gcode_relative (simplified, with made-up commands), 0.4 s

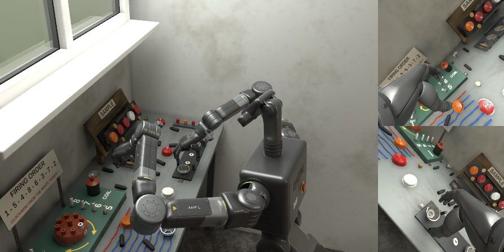R 459 -135 94, 0 0 -100, 86 51 0, 73, tips 15 2 124, 24 91 125, 7 91 125, -10 40 66, -22 39 60. L 537 201 234, 0 0 -100, -100 0 0, 74, tips 15 -2 124, 24 -91 125, 6 -91 125, -10 -40 66, -21 -39 59. Base. Camera -215 1169 1132, 39 -77 -51, -88 -47 2

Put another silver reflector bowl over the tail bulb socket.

T1 G91 G1 X-26.7 Y91.9 Z-0.2 A0.4 B0.0 C10.6 S73.6
T2 G91 G1 X-0.1 Y0.4 Z0.0 A0.0 B0.0 C0.0 S73.6
